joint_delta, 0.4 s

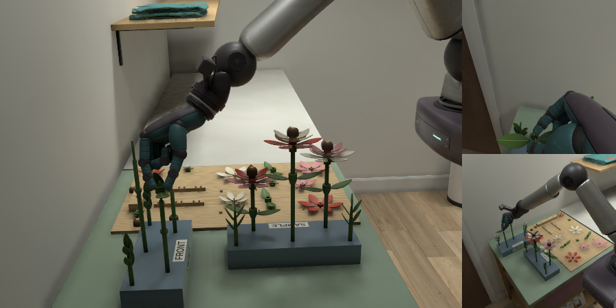R joints -21 46 -1 80 22 8 20, 692 287 209, 7 49 -87, 99 -16 0, 3, tips 15 35 125, 16 60 126, 6 44 65, -10 42 58, -22 41 52. Torso joints 711. Base. Camera 572 1075 532, 0 -94 -33, -100 1 -4

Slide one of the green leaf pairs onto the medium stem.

R507512511502499485494497t501508498i501493498m500500500r500499500l501499501
